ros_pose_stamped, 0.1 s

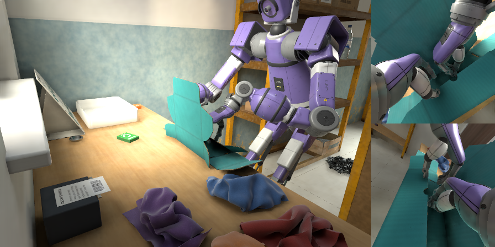R 508 -7 756, 5 11 -99, 34 93 12, 0, tips 15 50 122, 24 47 124, 5 49 123, -13 51 122. L 494 60 795, 12 -2 -99, -98 13 -12, 32, tips 14 -20 123, 21 -65 124, 4 -69 124, -13 -71 122. Base. Camera 1041 740 1155, -50 -80 -33, -85 53 2
right_pose: {position: {x: 0.5081, y: -0.0071, z: 0.7556}, orientation: {x: 0.172, y: 0.983, z: 0.058, w: 0.017}}
right_gripper: {position: 0.0000}
right_thumb: {thumb_x: 0.0152, thumb_y: 0.0502, thumb_z: 0.1219}
right_index: {index_x: 0.0243, index_y: 0.0472, index_z: 0.1235}
right_middle: {middle_x: 0.0049, middle_y: 0.0490, middle_z: 0.1234}
right_ring: {ring_x: -0.0125, ring_y: 0.0513, ring_z: 0.1220}
left_pose: {position: {x: 0.4940, y: 0.0603, z: 0.7955}, orientation: {x: -0.657, y: 0.751, z: -0.047, w: 0.040}}
left_gripper: {position: 0.0316}
left_thumb: {thumb_x: 0.0141, thumb_y: -0.0202, thumb_z: 0.1233}
left_index: {index_x: 0.0206, index_y: -0.0650, index_z: 0.1239}
left_middle: {middle_x: 0.0037, middle_y: -0.0686, middle_z: 0.1245}
left_ring: {ring_x: -0.0127, ring_y: -0.0708, ring_z: 0.1219}
base: {forward: 0.0000, left: 0.0000, turn_left: 0.000}

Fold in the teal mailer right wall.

right_pose: {position: {x: 0.5040, y: -0.0092, z: 0.7406}, orientation: {x: 0.171, y: 0.984, z: 0.048, w: 0.008}}
right_thumb: {thumb_x: 0.0194, thumb_y: 0.0729, thumb_z: 0.1090}
right_index: {index_x: 0.0193, index_y: 0.0357, index_z: 0.1178}
right_middle: {middle_x: 0.0051, middle_y: 0.0432, middle_z: 0.1212}
right_ring: {ring_x: -0.0126, ring_y: 0.0512, ring_z: 0.1220}
left_pose: {position: {x: 0.4917, y: 0.0637, z: 0.7875}, orientation: {x: -0.657, y: 0.751, z: -0.047, w: 0.045}}
left_gripper: {position: 0.0171}
left_thumb: {thumb_x: 0.0160, thumb_y: -0.0338, thumb_z: 0.1224}
left_index: {index_x: 0.0206, index_y: -0.0638, index_z: 0.1237}
left_middle: {middle_x: 0.0037, middle_y: -0.0678, middle_z: 0.1246}
left_ring: {ring_x: -0.0127, ring_y: -0.0710, ring_z: 0.1219}
